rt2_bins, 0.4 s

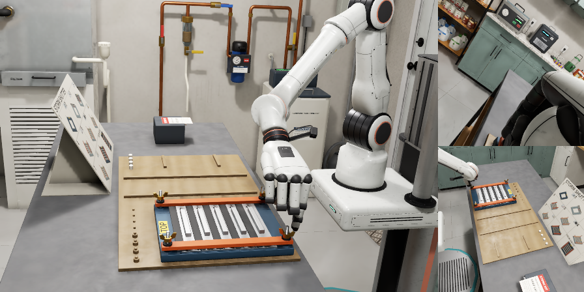R 400 351 82, 0 24 -97, 0 97 24, 0, tips 30 63 114, 24 73 178, 9 62 106, -14 57 94, -31 55 85. Base. Camera 796 1360 645, -19 -92 -34, -98 18 5

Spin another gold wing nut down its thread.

0 138 71 141 128 128 128 255 128 128 128 129 124 127 128 128 128 128 128 128 128 128 128 128 128 128
